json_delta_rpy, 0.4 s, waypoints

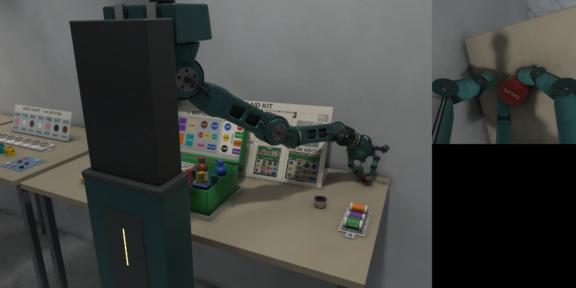R 647 -418 825, 30 -28 -91, -66 63 -41, 32, tips 0 -20 152, 24 14 154, -22 13 154. Base. Camera -704 -561 1391, 82 47 -33, 49 -87 -3

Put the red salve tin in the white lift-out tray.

{"arm": {"position": {"x": 0.2, "y": -1.0, "z": 121.7}, "grip": 0.12, "index": {"index_x": -6.0, "index_y": -3.0, "index_z": -2.0}, "middle": {"middle_x": 5.3, "middle_y": -2.4, "middle_z": -2.0}}}
